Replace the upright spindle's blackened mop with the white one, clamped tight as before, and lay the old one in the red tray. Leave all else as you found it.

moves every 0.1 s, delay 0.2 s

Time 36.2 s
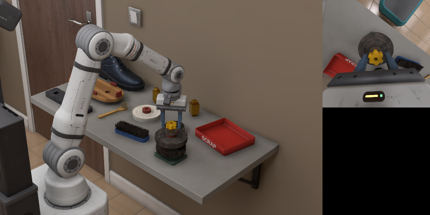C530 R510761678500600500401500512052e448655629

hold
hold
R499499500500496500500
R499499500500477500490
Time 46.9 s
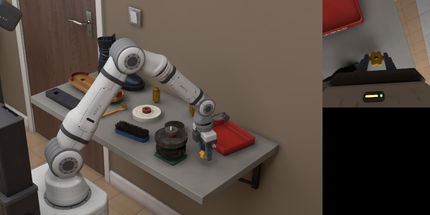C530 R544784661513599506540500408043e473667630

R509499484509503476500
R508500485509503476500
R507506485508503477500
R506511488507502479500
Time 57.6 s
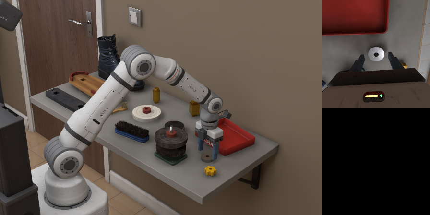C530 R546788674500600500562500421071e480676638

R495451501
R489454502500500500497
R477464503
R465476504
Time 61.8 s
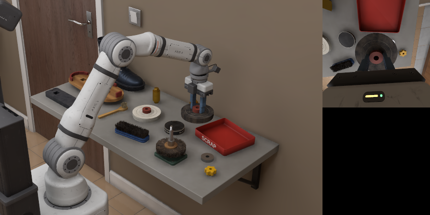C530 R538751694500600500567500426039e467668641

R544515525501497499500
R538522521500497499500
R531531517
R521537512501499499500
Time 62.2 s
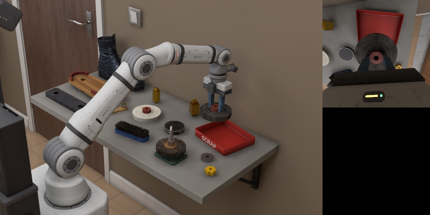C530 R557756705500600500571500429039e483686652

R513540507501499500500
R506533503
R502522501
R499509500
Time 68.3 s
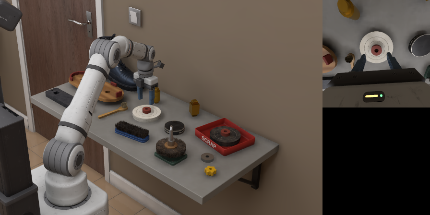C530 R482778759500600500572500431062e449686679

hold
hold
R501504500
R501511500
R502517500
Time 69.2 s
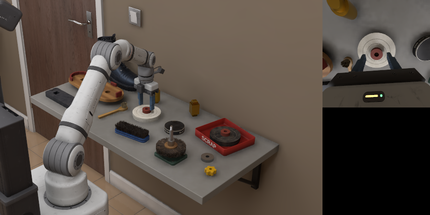C530 R483785759500600500572500431062e450689681

hold
R499500500500500500500
R500499499500500500470
R500500500
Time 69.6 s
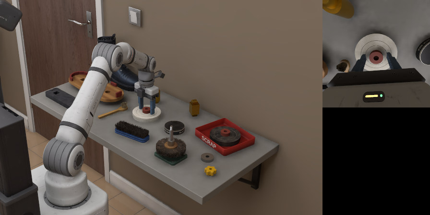C530 R483789759500600500573500431062e451691682

R500500500
hold
hold
hold
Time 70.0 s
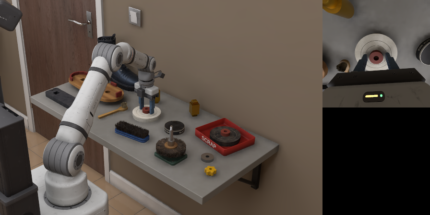C530 R483789759500600500573500431049e451691682

hold
hold
R500491500500500500490
R500480500
R500464500
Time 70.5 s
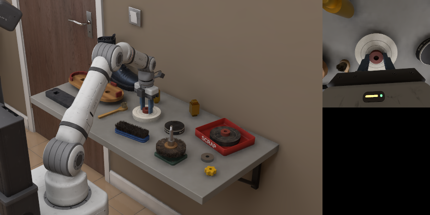C530 R483789759500600500573500432039e451691682

R500453500
R500446500
R500445500
R502446496500501500500
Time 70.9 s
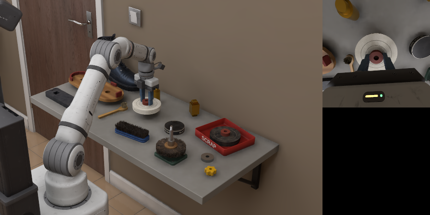C530 R483776759500600500573500432039e450686678

R504451489
R508461476500501500500
R511474464500502500500
R514487454500502500500
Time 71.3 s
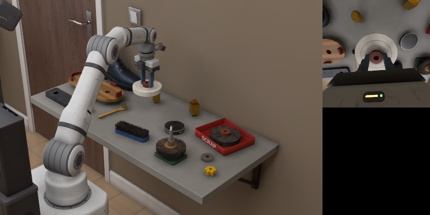C530 R484753757500600500572500431039e448679673

R516496449499502500500
R517499447499503500500
R517499447500503500500
R516499447500503500500
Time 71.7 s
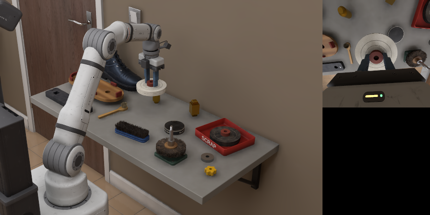C530 R490747739500600500570500429039e447668659

R516499447499503500500
R517499448499502500500
R517499447499502500500
R517499447500503500500
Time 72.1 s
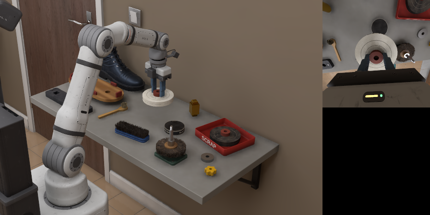C530 R497747717500600500567500426039e446660644

R516499448500503500500
R515499450500502500500
R514500454499502500500
R511503466499502500500
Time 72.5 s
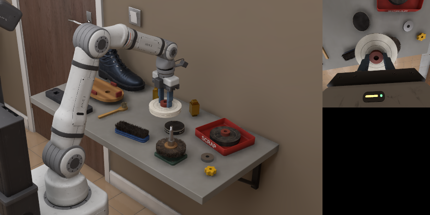C530 R505747694500600501564501423039e444655632

R507507479
R504511489
R502513494
R501509498
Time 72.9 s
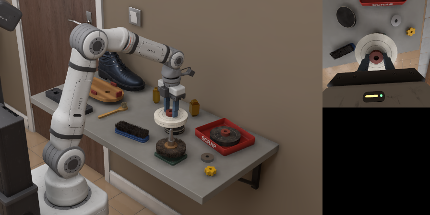C530 R509748679500600500562500422039e443653626

hold
hold
hold
R499503500
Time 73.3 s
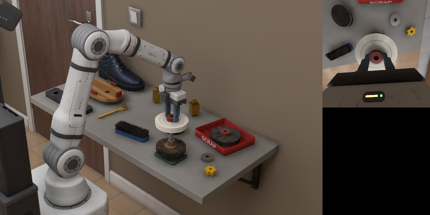C530 R510752678500600500562500422039e445654626

R499508500
R500511500
R500512500
R500512500
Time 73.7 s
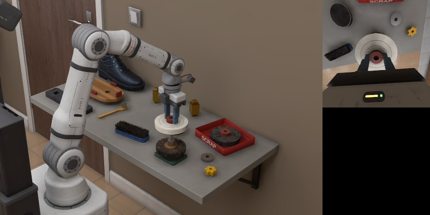C530 R510755678500600500562500422039e445654626

R500512500
R499513500
R500513500
R500512500
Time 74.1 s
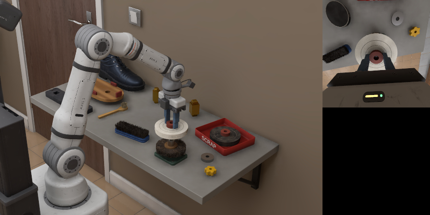C530 R510760678500600500562500422039e447655628

R500512499
R499513499
R500513500
R500510500
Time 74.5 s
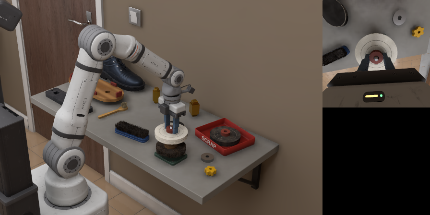C530 R510766678500600500562500422039e449656630

R500507500
R499504500
hold
hold
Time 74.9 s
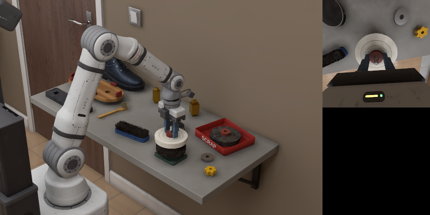C530 R510770678500600500562500422039e451657631

R500500500
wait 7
R500500500500500500520
hold
hold
hold
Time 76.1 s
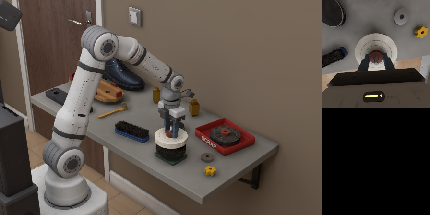C530 R510770678500600500562500422039e451657631

hold
hold
R500498500
R500491500
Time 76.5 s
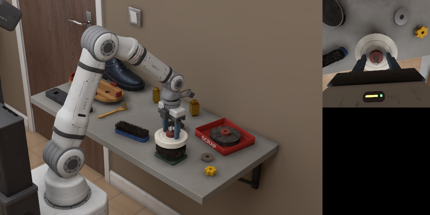C530 R510770678500600500562500422059e451657631

R500482500
R500471500
R503465499500500500503
R512470498
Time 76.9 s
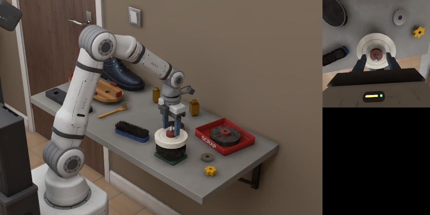C530 R510765678500600500562500422059e450656630

R524481498500501500506
R537494497
R545501495500500500504
R550505494
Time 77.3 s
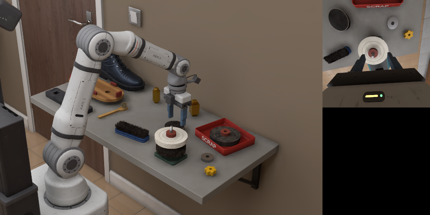C530 R517754677500600500562500421065e448655628

R550507494500500500504
R545516494
R536526496
R523538497
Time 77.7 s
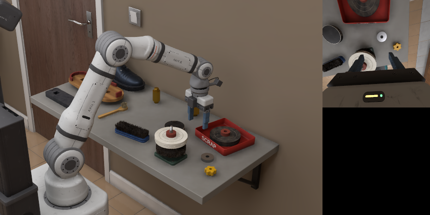C530 R538756675499600500562500422073e462662632

R512546499
R504548499
R500543500
R499531500
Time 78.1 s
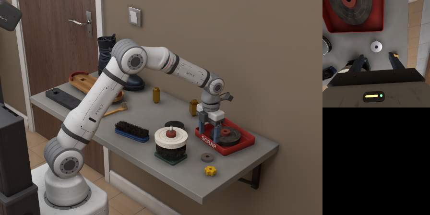C530 R547773674499600500562500422073e474670635

R499520500
R500509500
hold
hold
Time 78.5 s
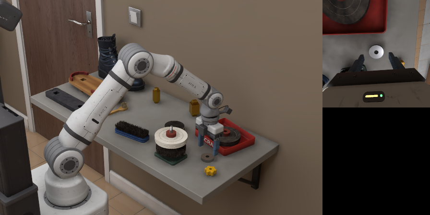C530 R547786674500600500562500422073e479675638

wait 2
R500506500
R500512499
R500516500
R500517500
R499515500
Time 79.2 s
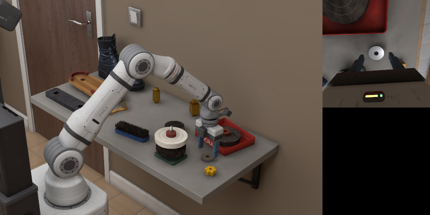C530 R547788674500600500562500422073e480676639

R499511500
hold
R500501500
R501500500500500500470
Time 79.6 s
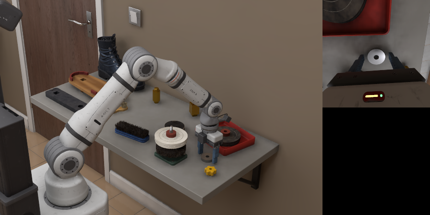C530 R547794674500600500562500422073e483679640

hold
hold
hold
hold
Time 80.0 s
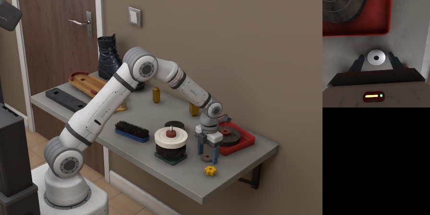C530 R547795674500600500562500422070e483679640

hold
hold
hold
R500491499500500500490
R500481499
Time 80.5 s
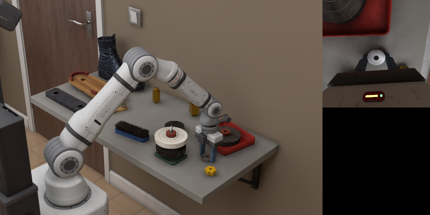C530 R547795674500600500562500422051e483679640

R500466500
R500455500
R500449500
R499447500
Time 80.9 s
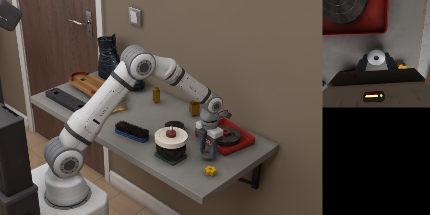C530 R547787674500600500562500422051e480676638

R497447501
R492449501
R480460502
R468471504
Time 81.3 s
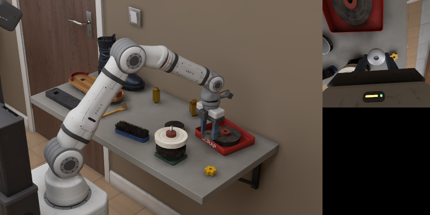C530 R546765674500600500562500422051e472668634

R456484505
R450493505
R449498505
R453500506
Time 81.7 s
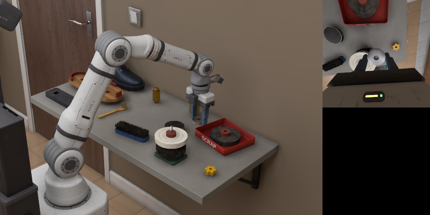C530 R534752676500600500562500422051e460660631

R463504504
R474507503
R485511501
R493513501
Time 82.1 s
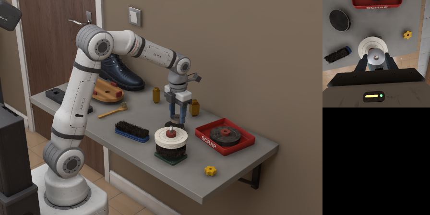C530 R514753677500600500562500422051e447655627

R498509500
R500503500
hold
hold
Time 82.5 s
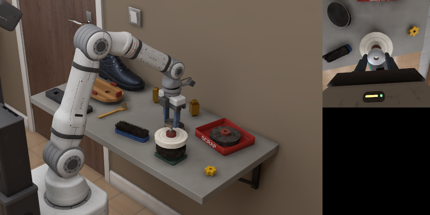C530 R510758678500600500562500422051e446655627

R500503500
R500507500
R500510500
R500511501
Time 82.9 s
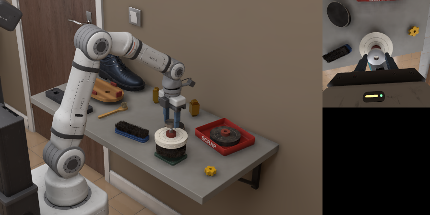C530 R510758678500600500562500422051e447655628

R500512500
R500511500
R500509500
R499507500
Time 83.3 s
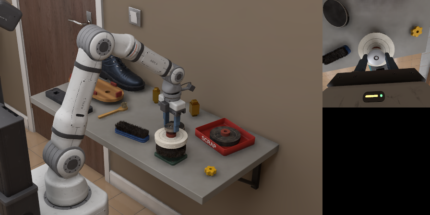C530 R510763678500600500562500422051e448656629

R500504500
hold
hold
R500501500500500500520
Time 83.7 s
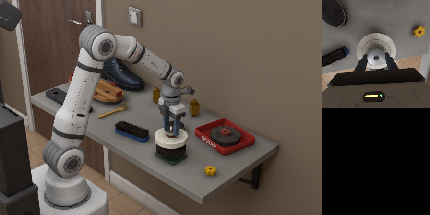C530 R510766678500600500562500422051e450656630

hold
hold
hold
hold
hold
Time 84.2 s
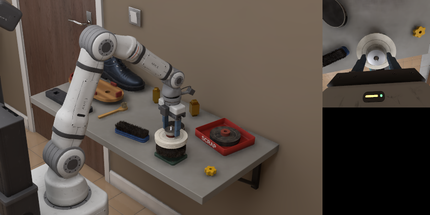C530 R510767678500600500562500422066e450656630

R500495500
R500487500
R501477498500498500500
R504470496500496500500
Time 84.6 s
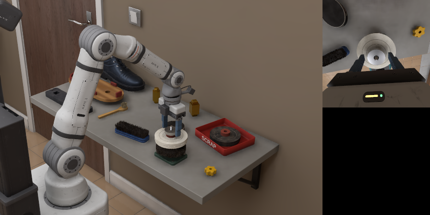C530 R510765678500600500562500422071e450656630

R513473491500489500497
R523484483500479500500
R533495475500471500500
R539501469500465500500
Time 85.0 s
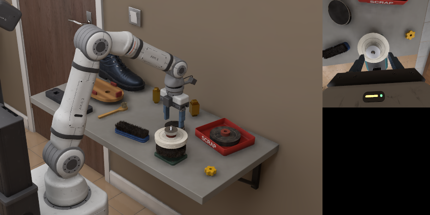C530 R514755675500600500571500430070e447655627

R542503467500461500497
R543503467500460499500
R541506467500462499497
R540510469499463499500
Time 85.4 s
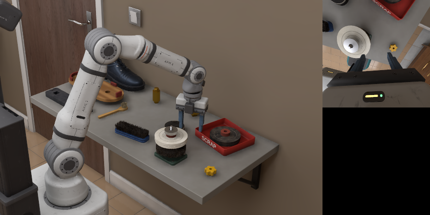C530 R530755663499600501597501475065e454657625

R534520474499468499500
R524533482500477500500
R513542489500487500500
R506546496
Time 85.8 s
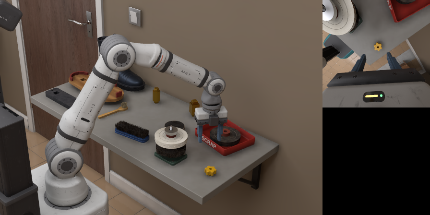C530 R546761651500600500597500524062e466662623

R500541499
R499529500500500499500
R500516500
hold
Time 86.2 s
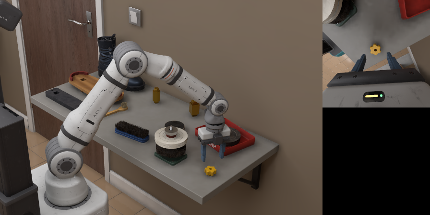C530 R549779649500600500595500531062e476668625

R499501500
hold
hold
R500508501
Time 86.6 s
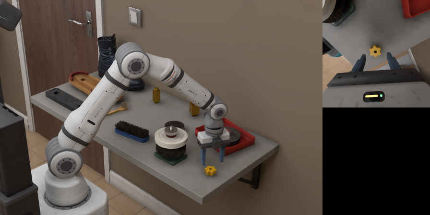C530 R548782649500600500595500531062e477669625

R499516501500499500500
R497523501
R497523501
R498519501
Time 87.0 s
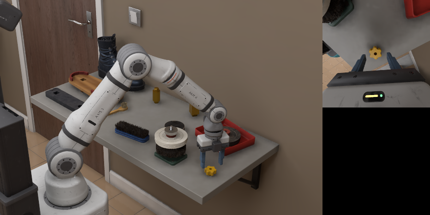C530 R548786649500600500595500532062e478670626

R500513501
R499506500
hold
hold
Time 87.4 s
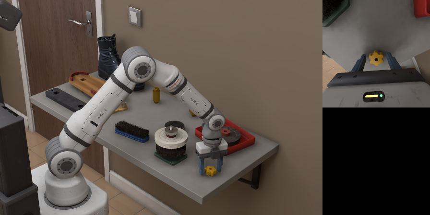C530 R547794649500600500595500532062e482673627

R500500500500500500471
hold
hold
hold
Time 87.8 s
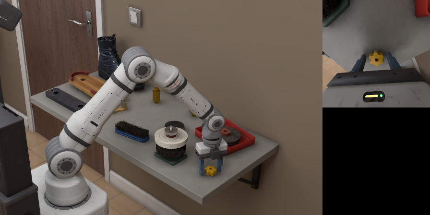C530 R547794649500600500595500532062e482673627

hold
hold
hold
hold
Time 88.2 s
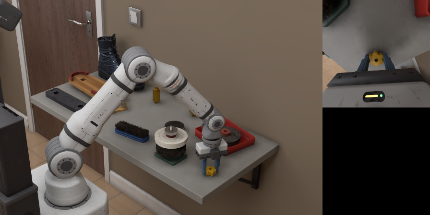C530 R547794649500600500595500532040e482673627

R500491500500500500490
R500480500
R500466499
R500457499
R500450500
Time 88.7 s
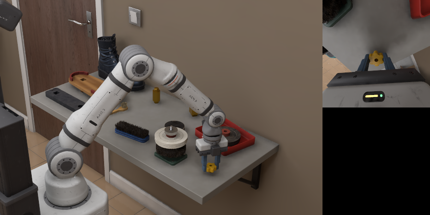C530 R547788649500600500595500532039e480672627

R500447501500499501500
R498447502500496501500
R494450505500492500500
R485461512500481500500
